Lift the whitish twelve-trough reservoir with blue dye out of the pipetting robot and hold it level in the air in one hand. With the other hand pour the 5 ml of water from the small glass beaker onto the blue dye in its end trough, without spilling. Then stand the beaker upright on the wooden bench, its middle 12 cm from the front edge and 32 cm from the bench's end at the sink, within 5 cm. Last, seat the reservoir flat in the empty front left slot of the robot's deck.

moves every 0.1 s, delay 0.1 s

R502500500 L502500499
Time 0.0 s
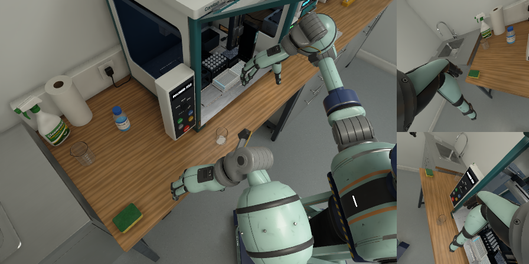C556 R556649397500600501400500501096t515488623i521606624m504606625r487607622e626654443 L503652306499600500600501499096t515512623i521394624m504394625r487393622e557627229

Rt500499499i500502499
Rt500492497i500509496m500505498r500503499
Rt499485492i500518490m500512493r500509495 L502499501
Rt500480487i500521485m500520486r500516490
Rt501483486i500517487m500515488r500517488
Rt499490492i500510490m500510492
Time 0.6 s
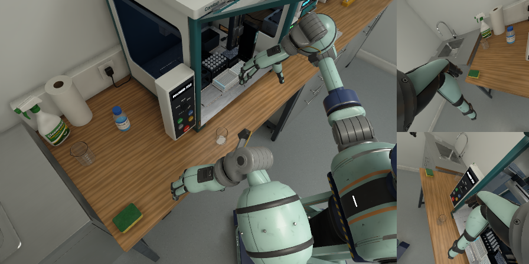C556 R557649397500600501400500501096t515472614i521622615m504621616r487618615e626654443 L503652306499600500600501499096t515512623i521394624m504394625r487393622e557627230

Rt500495495i500505494m500507494r500507494
Rt500498497r500506495
Ri500501499
Rt500499499r500503497
L502501501501499500500
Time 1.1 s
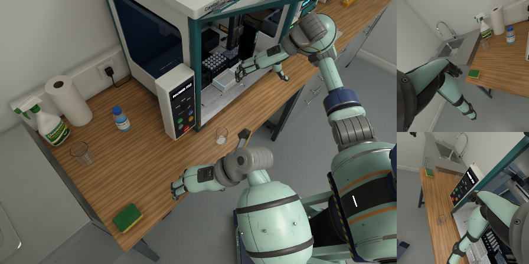C556 R557649397500600501400500501096t515464606i521630607m504630608r487630605e626654443 L503652306499600500600501499096t515512623i521394624m504394625r487393622e557627230

L503503504503498499500
L503505507505497497500
L504508509507496496500e495508506
L504510511509494495500e495508506
L505511514511493493500e494509507
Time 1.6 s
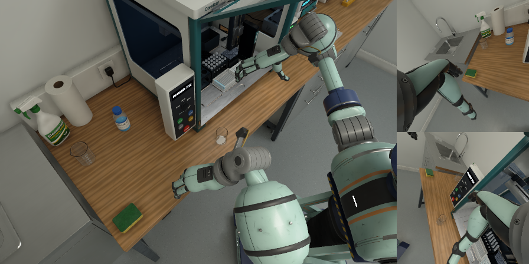C556 R556649397500600501400500501096t515464606i521630607m504631608r487631604e626654443 L504655309504600508600496504096t515512623i521394624m504394625r487393622e556628230

L506513517513492491500e493511508
L507515518514490490500e493513507
L507517520515488489500e493513508
L508516522516486487500e492515509
L509516523517484485500e491516511
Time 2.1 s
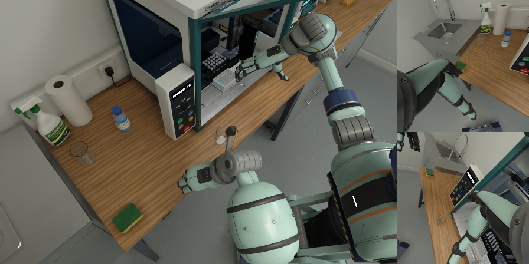C556 R556649397500600501400500501096t515464606i521630607m504631608r487631604e626654443 L507663320517592534595475519096t515512623i521394624m504394625r487393622e554632232

L510517524518482483500e492516509
L510518525518480481500e492517510
L510516525517478479500e492518511
L510516525517477477500e491520512
L509516525516475476500e492519512
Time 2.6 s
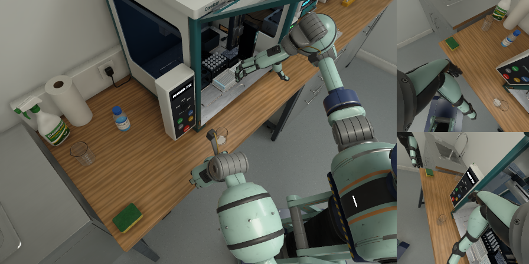C556 R557649397500600501400500501096t515464606i521630607m504631608r487631604e626654443 L512671334527568569569437535096t515512623i521394624m504394625r487393622e552638235

L509516524515474474500e492519513
L509515524514473471500e493520512
L509514522513472470500e493521511
L508515521511472468500e494520512
L508514520510472467500
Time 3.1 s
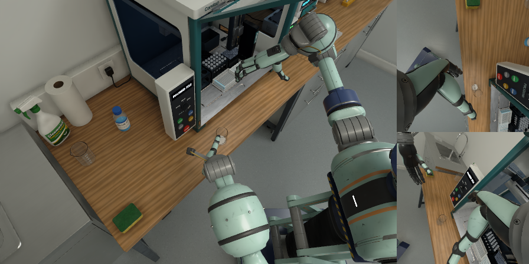C556 R556649397500600501400500501096t515464606i521630607m504631608r487631604e626654443 L515679348512536593509407535096t515512623i521394624m504394625r487393622e549645238

L507514519508472466500
L506515517506472465500e495522512
L506515516505473464500e496520512
L506513515504474464500
L507514513503475464500
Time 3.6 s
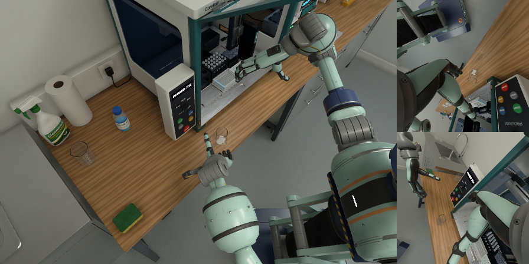C556 R556649397500600501400500501096t515464606i521630607m504631608r487631604e626654443 L517686358482526595438422509096t515512623i521394624m504394625r487393622e547653242

L506513512502476464500
L506513512501478464500
L506512511500480466500
L506512510500481467500
L506511509500482468500
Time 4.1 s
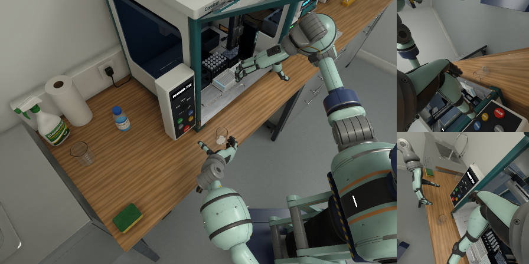C556 R556649397500600501400500501096t515464606i521630607m504631608r487631604e626654443 L518694364466542584406476475096t515512623i521394624m504394625r487393622e546661245

L506510508500484470500
L505508508499486473500
L505507507499487476500
L505506506499489478500
L504506505499491480500
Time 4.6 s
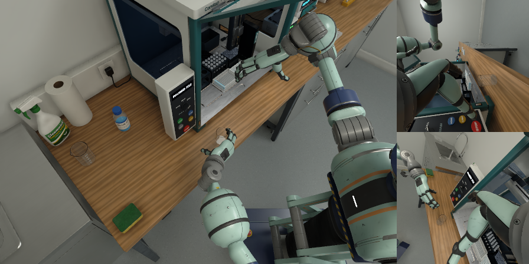C556 R556649397500600501400500501096t515464606i521630607m504631608r487631604e626654443 L520700368471560574417522449096t515512623i521394624m504394625r487393622e546666247

L503504504500492483500
L503503503500493487500
L503502502500495490500
L503501502500497493500
L502500501500498496500
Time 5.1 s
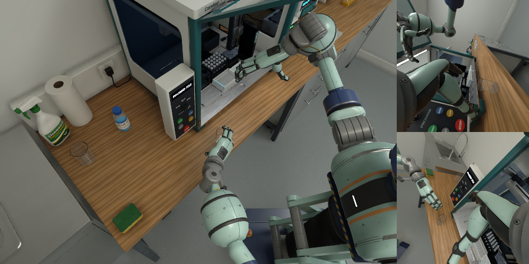C556 R556649397500600501400500501096t515464606i521630607m504631608r487631604e626654443 L521703369479568571432542440096t515512623i521394624m504394625r487393622e546668248

hold
hold
hold
hold
L503498500
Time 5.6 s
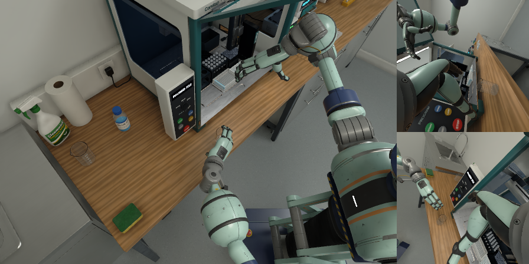C556 R556649397500600501400500501096t515464606i521630607m504631608r487631604e626654443 L521703370480568570434544439096t515512623i521394624m504394625r487393622e546668248

L504498500
hold
hold
hold
R501501502500502500500t500503503i500496503m500496503r500496503 L502500500500500498500t500497501i500503501m500503500r500504500
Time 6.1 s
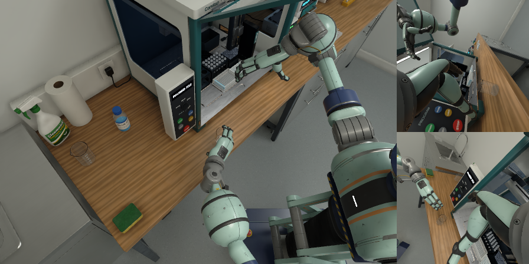C556 R557649397500600501400500501096t515464606i521630607m504631608r487631604e626654443 L522703370480568570434544439096t515512623i521394624m504394625r487393622e546668248

R501504505500505501500t500505505i500495505m500495505r500495505 L502500500500499496500t500494501i500507501m500507500r500507500
R500508510500509501500i500495504 L501501501499497493500t500490501i500510501m500510500r500510500
R499511515500512501500t500503501i500498501m500499500 L501502502499495489500t500494500i500506500m500505500r500505500
R498515518499515501500t500509505i500494503m500497501 L501503504500494486500t500495500i500504500m500505500r500505500
R498518520499517501500t500500501i500500501m500499500 L501505504500493484500t500496501i500502500m500502500
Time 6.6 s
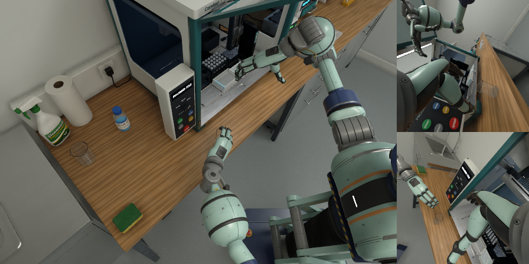C556 R555653402499600501401499515096t515468611i521624611m504626612r487626609e628659444 L522704370486571569443551435085t515503624i521404625m504402625r488402622e546670249

R497519522500519501500t500501500i500498501m500498501 L500505504499493483500t500488501i500507501m500505500
R497518522500519501500t500505503i500496502m500497502 L500505503499493483500t500499500i500501500m500502500
R498518522500519502500t500498499i500501499m500501501 L501504503500493483500t500496500i500502500
R498518522500519502500m500501500 L500504503500493483500t500506499i500497499
R497519522500519501500t500495497 L500504504500493483500
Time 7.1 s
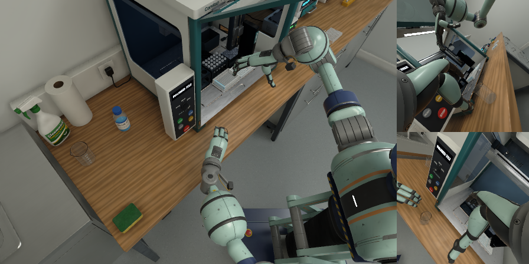C556 R553663414497600501412497548096t515473614i521622613m504624614r487626609e631666444 L522707372500574567471564429075t515497625i521408626m504406625r488405622e546673250

R497519522499519501500 L500505504499493483500i500498500
R498518522500519501500 L501505503499493483500
R498518522500518501500 L501505503500493483500
R497519521500518502500 L501505503500493483500
R497518521500519502500 L500505503499493483500
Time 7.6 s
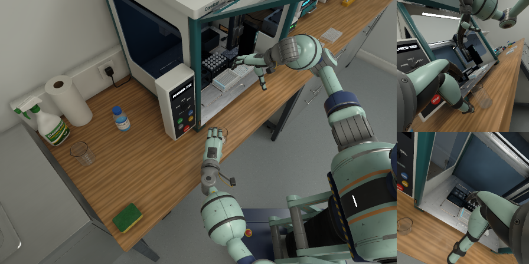C556 R551673425495600501433496575096t515469611i521624612m504625613r487626609e633670444 L522710374515573567501568426080t515501624i521406626m504406625r488405622e547676251

R498518522500519502500 L500505504499493483500
R498519523500519501500 L501505504500493483500
R497519522500519501500 L501506503500493483500
R497518521500519501500 L501506502499493483500e503515506
R497518521500519502500 L501506503499493483500e503515507
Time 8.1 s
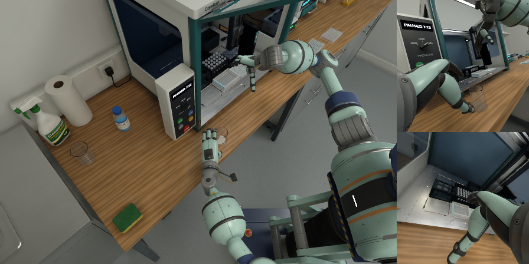C556 R548684437493600503464495593096t515469611i521624612m504625613r487626609e633670444 L522713376529567569532561428080t515501624i521406626m504406625r488405622e547680253

R497518522500518502500 L501506503499493483500e503511507
R497518522500518502500 L501505503499493483500
R498518522499519502500 L501505503500493483500
R498518521499519502500 L501506503500493483500
R497519521500519501500 L501506503499493483500
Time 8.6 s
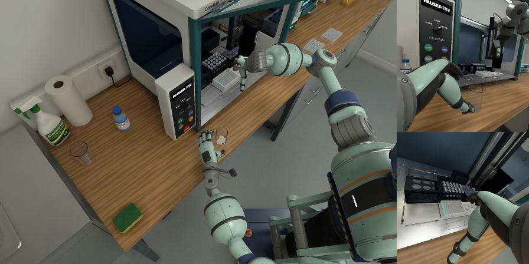C556 R546694449491599504498496600096t515469611i521624612m504625613r487626609e631669444 L522716378540557572558546433080t515501624i521406626m504406625r488405622e548683253

R497518521500519501500 L501506503499493483500
R497518522500518502500 L501505503500493484500
R497518522500518502500 L501505503500493486500
R498518521500519501500 L502504502499495488500
R497518521500519501500 L502503501499496491500
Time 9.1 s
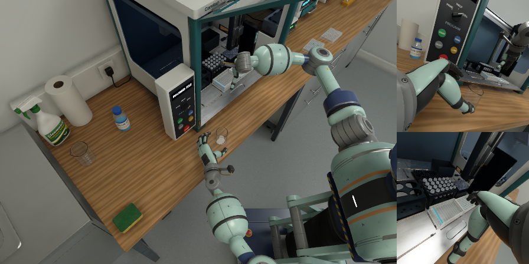C556 R543704460490599507532497595096t515469611i521624612m504625613r487626609e624665444 L521719380545545577576525441080t515501624i521406626m504406625r488405622e548684255

R497518522500518502500 L501502500500497494500
R497518522500518502500e468485493
R498517521500518502500
R498514519500517502500 L502499500
R499513515500514501500
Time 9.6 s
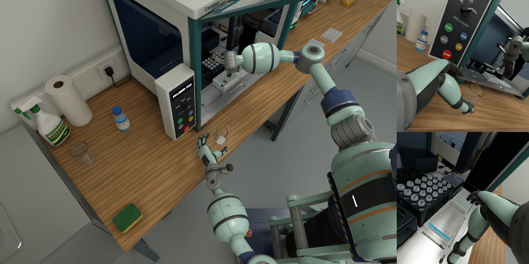C556 R541714472490599509562499579096t515469611i521624612m504625613r487626609e615661442 L521720381546542578580519443080t515501624i521406626m504406625r488405622e548684255

R500509511500510501500
R501505507500506501500
R501502503
R502500500500501500500
hold
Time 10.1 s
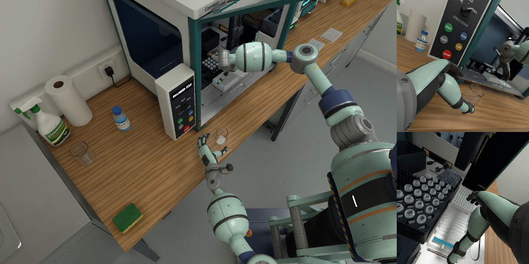C556 R540718476490599510572500570096t515469611i521624612m504625613r487626609e611661441 L521720381546542578580519443080t515501624i521406626m504406625r488405622e548684255

hold
hold
hold
R503498500
R504497500
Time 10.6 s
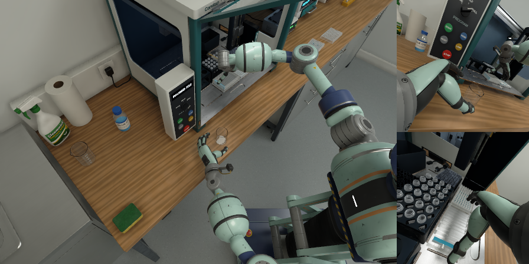C556 R540718476491599510572500569096t515469611i521624612m504625613r487626609e611661441 L521720381546542578580519443080t515501624i521406626m504406625r488405622e548684255

hold
hold
hold
R502500499
R500501499
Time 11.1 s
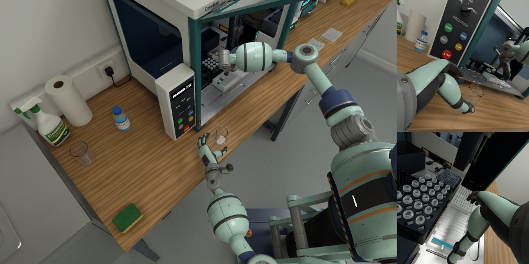C556 R540718476490599510572500569096t515469611i521624612m504625613r487626609e611661441 L521720381546542578580519443080t515501624i521406626m504406625r488405622e548684255

R499501500
R498502500500499500500
R498502500
R497502499
R497502499
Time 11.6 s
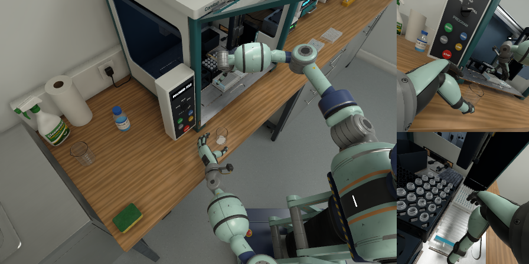C556 R538719476490599510571500570096t515469611i521624612m504625613r487626609e609661440 L521720381546542578580519443080t515501624i521406626m504406625r488405622e548684255

R498502500
R499502500
R500503500499499500500
R502503500
R503504500
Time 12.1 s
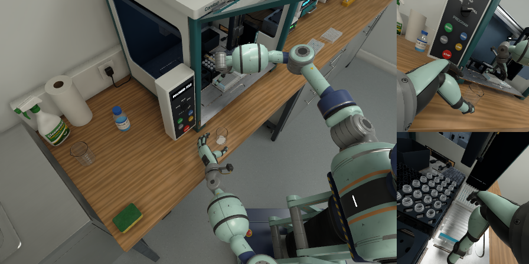C556 R536721476491599509571500571096t515469611i521624612m504625613r487626609e607661440 L521720381546542578580519443080t515501624i521406626m504406625r488405622e548684255

R503504499
R502504499
R502504500
R502504500
R502504500
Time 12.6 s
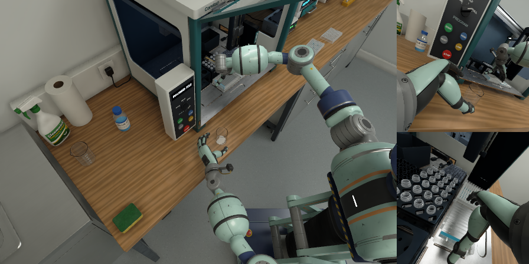C556 R537724476490599509571500571096t515469611i521624612m504625613r487626609e607661440 L521720381546542578580519443080t515501624i521406626m504406625r488405622e548684255

R502499499 L502499499
hold
R502498500m500499501
hold
hold
hold
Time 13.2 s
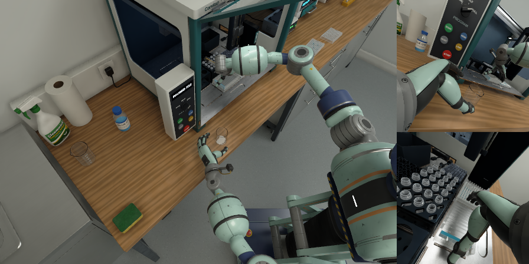C556 R537724476491599509571500571096t515469611i521624612m504625613r487626609e607661440 L521719380546542578580519443080t515501624i521406626m504406625r488405622e548684255

Rr500498501
R502498500t500504502i500496503m500496503r500495504 L503501502
R502497500t500505503i500495504m500495504r500494504 L505503505
R502497500m500495504r500495504 L508506510
R502497500i500495504m500494504r500494504 L510508514
R502497500t500501501i500495504m500494504 L511510516
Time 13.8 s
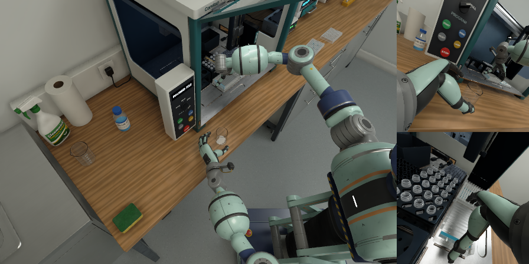C556 R537723476491599509571500571096t515473614i521619616m504621617r487619614e607661440 L524722384546542578580519443080t515501624i521406626m504406625r488405622e549687258

R502497500i500495504m500494504r500495503 L510510515
Rt500501501i500499501m500494504r500495503 L510510513499500500500
R501499500t500502502m500493504r500495503 L509508511
Rt500504502i500500499m500493503r500501500 L508508510
R501500499500500501500t500505503m500492504r500501499 L506507508
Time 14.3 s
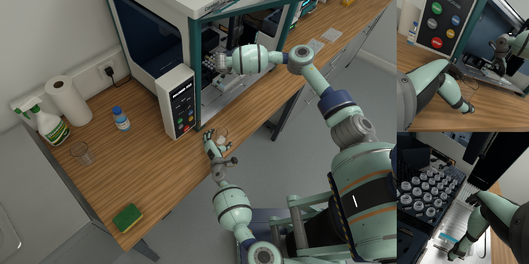C556 R537722477491599510571500571096t515476617i521617618m504616621r487615618e607661440 L528727391546542578580519443080t515501624i521406626m504406625r488405622e552691265

Rt500505503m500492504 L505505506
Rt500499500 L504503503
Rm500493502 L503501501
Rt500506502i500496502m500493501r500498501
Rt500515505i500492503m500491501
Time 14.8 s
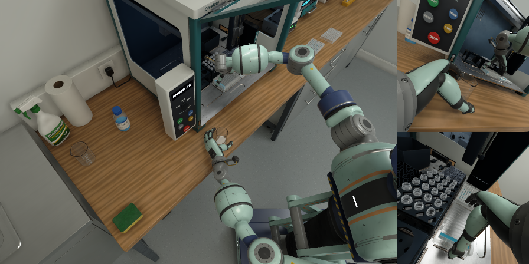C556 R537722477491599510571499571096t515478618i521616618m504615622r487616617e607661440 L529728393546542578580519443080t515501624i521406626m504406625r488405622e553692267

Rt500521506i500488504m500489502r500497501
Rm500489502r500496501
hold
Rm500489502r500497501 L502500500
hold
Rr500498501
L501500500
hold
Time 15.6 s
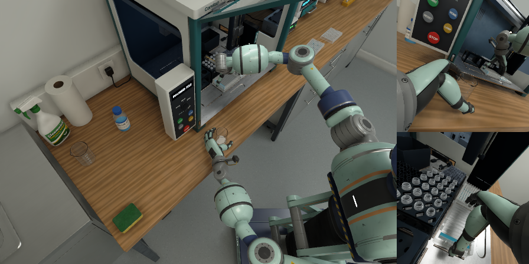C556 R537722477490599510571500571096t515480619i521614618m504614622r487615617e607661440 L529728393546542578580519443080t515501624i521406626m504406625r488405622e553692267

hold
L502500499t500495500i500503500m500504500r500504500
Lt500494500i500504500m500505500r500505500
Lt500494500i500504500m500505500r500505500
Lt500494500i500504500m500505500r500505500
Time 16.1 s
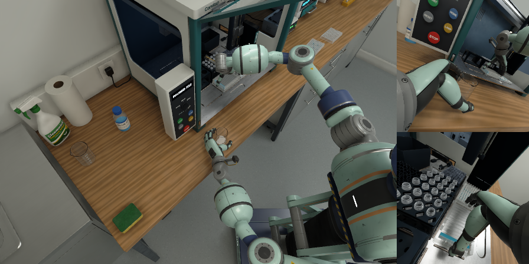C556 R537722476490599510571500571096t515480619i521614618m504614622r487615617e607661440 L529729393546542578580519443071t515496624i521409626m504411625r488409622e553692267

Lt500494500i500504500m500505500r500505500
Li500504500m500505500r500505500
Lt500495500i500504500m500505500r500505500
Lt500495500i500505500m500505500r500505500
Lm500505500r500505500
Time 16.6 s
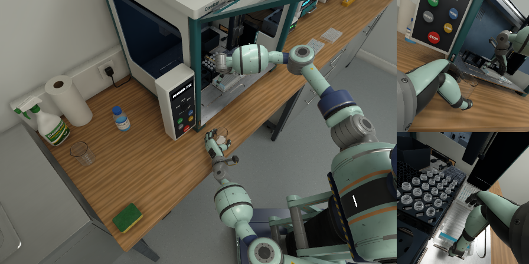C556 R537722477490599510571500571096t515480619i521614618m504614622r487615617e607661440 L529729393546542578580519443057t515488624i521415626m504418625r488417622e553692267

Lt500496500i500505500m500505500r500505500
Lt500496500i500505500m500505500r500505500
Li500505500m500505500r500505500
Li500501500m500501500r500504500
Lt500489499i500505499m500502499
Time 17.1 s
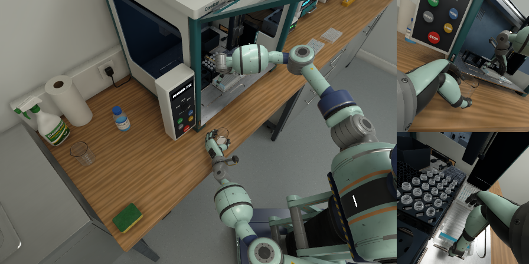C556 R537722476490599510571500571096t515480619i521614618m504614622r487615617e607661440 L529729393546542578580519443050t516486624i521420626m504423626r488424622e553692267

Rt501517505i499491504m500488503r500497501 Lt501480497i500509499m500504499
Lt501478496i500512498m500506498
R501500500 Lt501478496i500513499m500508499r500501500
R501499500 Li499514498m500509498r500503500
R501498499
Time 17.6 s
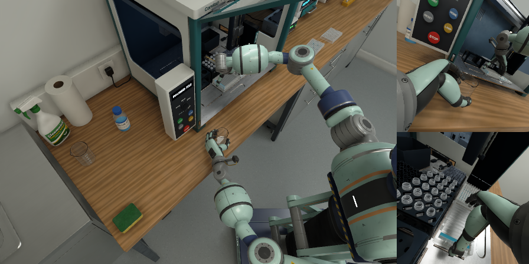C556 R537722477490599510571500571096t515480619i520615619m504614622r487615617e607661440 L529729393546542578580519443047t515484624i521420625m504423625r488426622e553692267

R501496499 Lr500502500
R501493499 Lr500503499
R502490498
R502488496
R502488494500499500500t498518505i500492503
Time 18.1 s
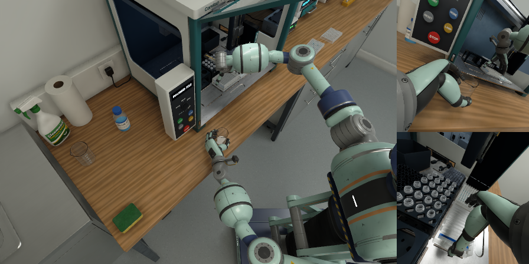C556 R536718476490599510571500571096t516480618i520614619m504613623r487614617e608660440 L528729393546543578580519443047t516484624i521421625m504423625r487427621e553692267

R501488490500496500500
R500490484500493500500
R500492477500491500500
R500494473500488500500
R499494471499487500500t497517505m501489502r501498501 L502499499
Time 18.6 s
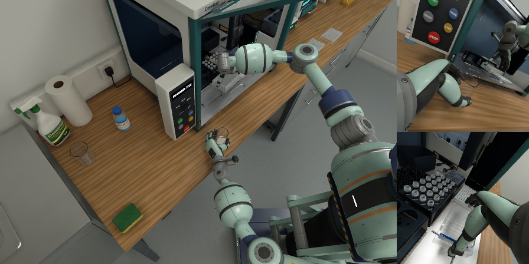C556 R535714466489599509560500580096t516480618i521614619m504613623r487614617e612661441 L528729393546542578580519443047t516484624i521421625m504423625r487427621e553692267

R498495470499487500500 L502497500
R498495470500487500500 L501495498500499500500
R499495470500486500500e491493497 L498492495501497501500
R499494470499486500500 L493491491501494503500
R499494470499487500500 L489490486501492505500t500478496i500512499r500501500
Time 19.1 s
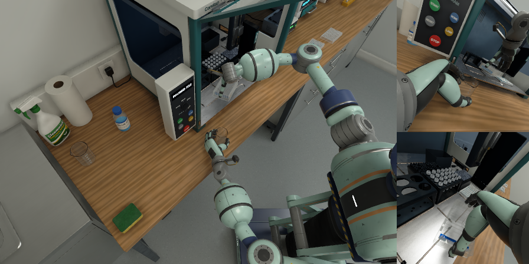C556 R534712450487599505539500592096t514479618i521614619m504613623r488614617e615661442 L526726392542543580582521446047t516484624i521421625m504423625r487427621e552693264

R498495469500487500500 L484490482501489506500
R498496468500487500500 L479491478502486507500
R497495466500488500500t500518505i500493502r500497501 L477492476502485508500
R497496463499489500500 L476492475502485509500
R497496460499489500500 L478490476502485509500
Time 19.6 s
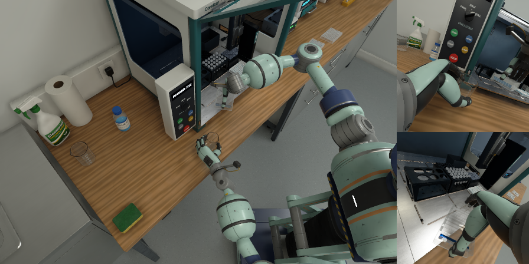C556 R532710433486599502517500599096t515480618i521614619m504613623r487614617e613660441 L513721381515544589589534468047t515484624i521421625m504423625r487427621e555704252

R496497459499489500500e474486490 L482490477502484509500e512525492
R496497459500490500500 L488486479502484508500e513523495
R496496459500490500500 L494483480502485508500e514523497
R496496459500490500500 L500479481502485509500e515522499
R496497458499490500500 L504477482502485509500e514520501
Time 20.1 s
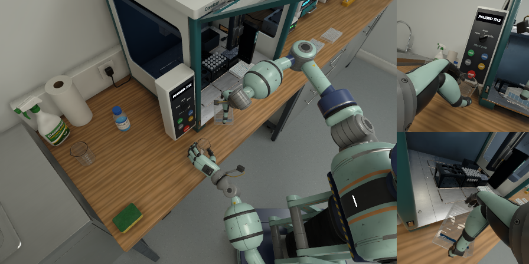C556 R529709411486599500498500600096t515480618i521614619m504613623r487614617e603654438 L506714369483541590588548495047t515484624i521421625m504423625r487427621e562718247

R496497458499489500500 L506475483502484509500e513517503
R497497458499489500500 L507476483502484509500e512515505
R496497460500490500500 L507475483502485509500e510512506
R497497463500491500500 L507476485502486509500e509510508
R497498470500493500500 L506479488502487510500e507507509
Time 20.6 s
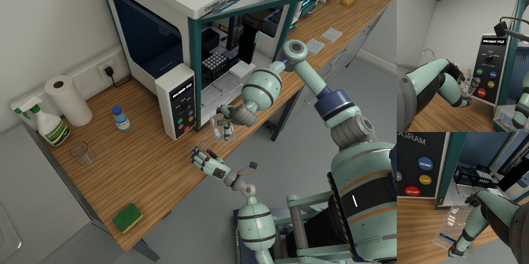C556 R527708389487599497479500598096t515480618i521614619m504613623r487614617e591648431 L507700360453532582577561520047t515484624i521421625m504423625r487427621e569726249

R499498480499495500500 L505483493501490512500
R500498489499497500500 L504488498499493513500
R501498495 L503493504497496515500
R502499499 L502497508496498516500
L501499509496500517500e495495504
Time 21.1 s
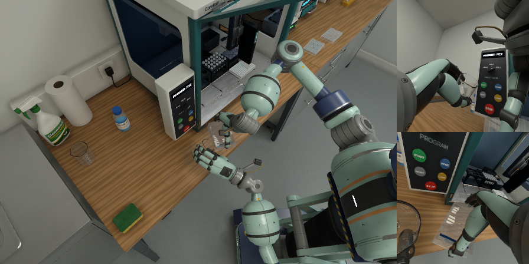C556 R526707383487599496475500597096t515480618i521614619m504613623r487614617e587647428 L507695359437520575556578527047t515484624i521421625m504423625r487427621e571728252

L501499509496500517500e493492503
L501499509495500517500e489488503
L502499510495500516500e485482503
L501499508496500514500e485481503
L501498506497501511500e488484503
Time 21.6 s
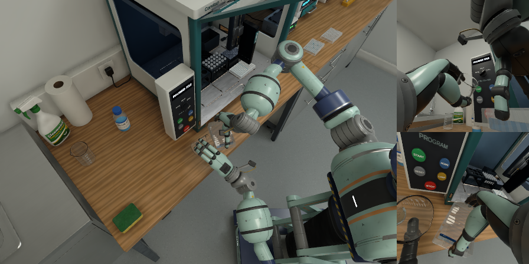C556 R526707383487599496475500597096t515480618i521614619m504613623r487614617e588647428 L507694364433506574530593521047t515484624i521421625m504423625r487427621e566722253

L501499504498501507500e490488503
L502499502499500504500e492490503
Le496494502
L502498500
hold
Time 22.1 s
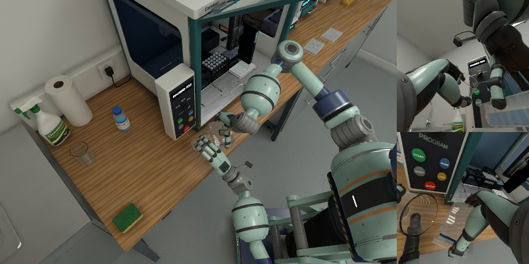C556 R526707383487599496475500597096t515480618i521614619m504613623r487614617e588647428 L507694365433502574524595519047t515484624i521421625m504423625r487427621e564719253

hold
hold
R501499500
hold
R501499500
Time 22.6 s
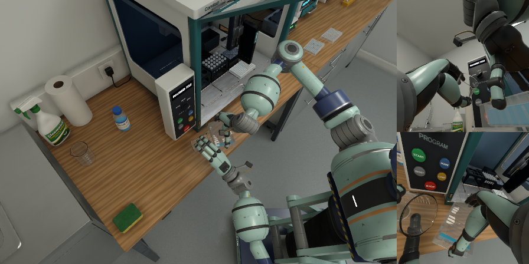C556 R526707384487599496475500597096t515480618i521614619m504613623r487614617e588647428 L507694365433502574524595519047t515484624i521421625m504423625r487427621e564719253

hold
hold
hold
hold
hold
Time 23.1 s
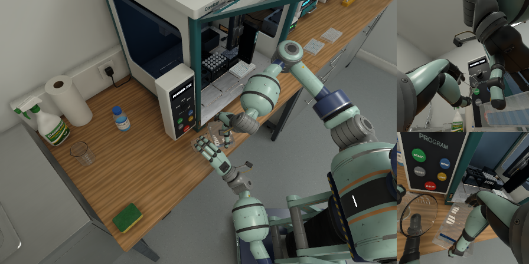C556 R526708384487599496475500597096t515480618i521614619m504613623r487614617e588647428 L507694365433502574524595519047t515484624i521421625m504423625r487427621e564719253

Rt499517505i500494502m500488502r499497501
hold
hold
hold
hold
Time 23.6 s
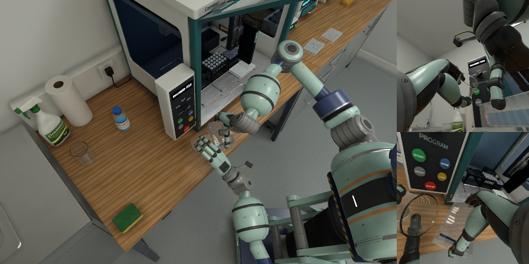C556 R526708384487599496475500597096t515479618i521614619m504613623r487614617e588647428 L507694365433502574524595519047t515484624i521421625m504423625r487427621e564719253

hold
hold
Lt501477495m501507499
hold
L503499500499500501500
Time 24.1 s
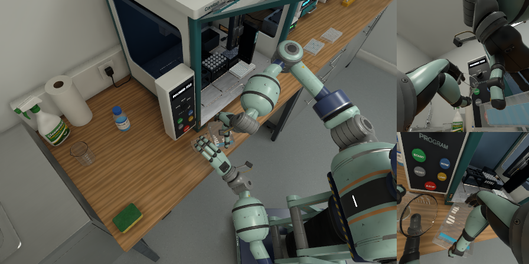C556 R526708384487599496475500597096t515479618i521614619m504613623r487614617e588647428 L507694365433502574524595519047t515484624i521421626m504423625r487427621e564719253

L505500501499500503500e495493502
L508502503499500505500e492488503
L510504505498500508500e493489505
L512504506497501509500e496493506
L513505506497501510500e498496506
